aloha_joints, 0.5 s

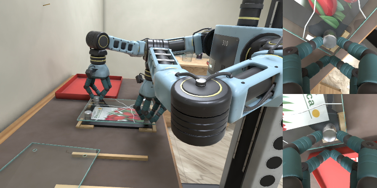R joints 74 18 -66 72 69 -102 61, 554 -95 816, 0 0 -100, 97 -23 0, 19, tips 19 -18 131, 19 17 131, -19 6 127, -19 -6 127. L joints 73 37 -77 126 -100 100 -61, 349 81 816, 0 0 -100, -84 -55 0, 19, tips 19 17 130, 19 -18 131, -19 -6 127, -19 6 127. Torso joints 562. Base. Camera 409 670 1118, -4 -94 -35, -100 2 7
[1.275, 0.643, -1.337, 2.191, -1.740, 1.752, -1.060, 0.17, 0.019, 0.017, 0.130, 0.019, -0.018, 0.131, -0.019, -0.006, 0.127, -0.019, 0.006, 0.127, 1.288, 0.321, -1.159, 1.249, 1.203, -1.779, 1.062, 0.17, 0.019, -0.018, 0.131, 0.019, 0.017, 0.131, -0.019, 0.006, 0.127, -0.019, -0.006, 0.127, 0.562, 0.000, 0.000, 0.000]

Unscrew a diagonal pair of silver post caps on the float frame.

[1.290, 0.571, -1.358, 2.180, -1.742, 1.753, 0.288, 0.04, 0.019, 0.006, 0.126, 0.019, 0.002, 0.123, -0.019, 0.001, 0.123, -0.019, -0.001, 0.123, 1.371, 0.252, -1.251, 1.089, 1.267, -1.715, -0.273, 0.04, 0.019, -0.005, 0.127, 0.019, -0.001, 0.123, -0.019, -0.001, 0.123, -0.019, 0.001, 0.123, 0.561, 0.000, 0.000, 0.000]
